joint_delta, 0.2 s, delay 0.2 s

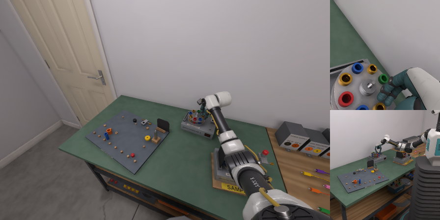R joints 33 35 75 27 -73 10, 565 -511 974, 0 3 -100, 95 -31 -1, 23, tips 15 26 124, 24 64 126, 6 64 126, -10 42 56, -22 41 52. Torso joints 409. Base. Head -22 38. Camera 76 -38 1524, 72 -29 -62, -38 -93 0

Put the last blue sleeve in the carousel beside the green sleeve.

R481485620458408575510t500497500i499507500m500507500r500498506l501497506 B500500500
